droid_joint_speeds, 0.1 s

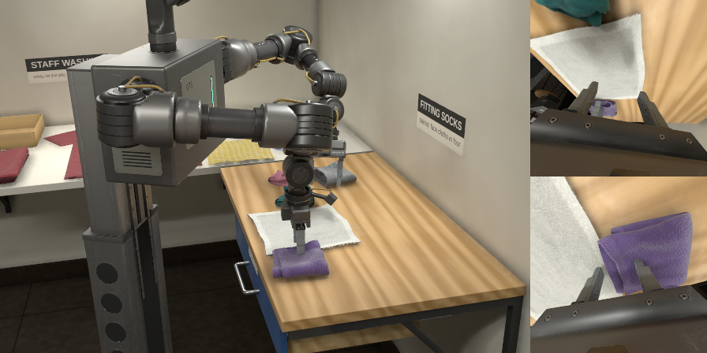R joints 84 -18 -116 95 -66 -7 2, 348 82 837, 0 0 -100, 34 -94 0, 56. L joints 94 71 -118 126 -49 2 54, 372 325 919, 3 -42 -91, 100 6 0, 70. Torso joints 783. Base. Camera 677 -1340 1608, -26 89 -37, 96 27 -3

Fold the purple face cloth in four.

[0.00, -0.14, 0.00, -0.14, -0.01, 0.06, 0.02, 0.49, 0.00, 0.01, 0.00, 0.00, 0.00, 0.00, -0.01, 0.36, 0.000, 0.000, 0.000, 0.00]
